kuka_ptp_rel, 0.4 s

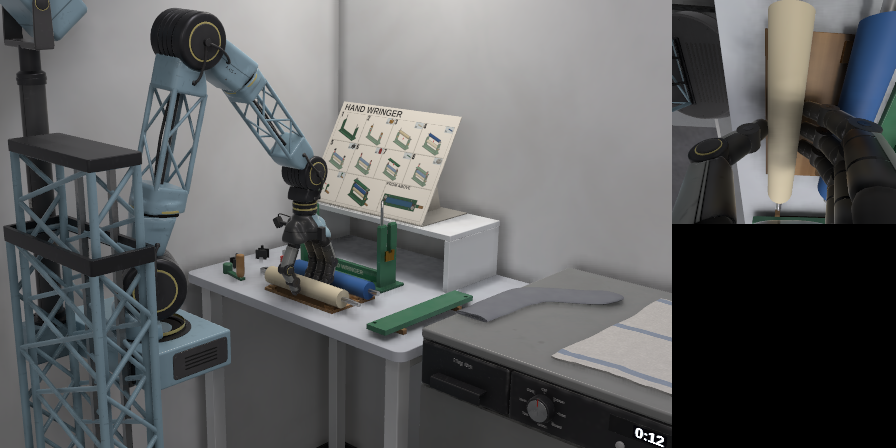R joints 26 7 25 132 -5 41 4, 497 -11 42, 0 0 -100, 100 -1 0, 38, tips 0 -31 175, 30 30 178, 0 30 178, -30 29 178. Torso joints 289. Camera -938 -1503 754, 69 67 -26, 70 -72 0

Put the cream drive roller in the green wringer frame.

PTP_REL {A1 0.17, A2 -4.46, A3 -0.02, A4 -4.34, A5 3.05, A6 6.13, A7 -2.50}
GRIP(22.8)
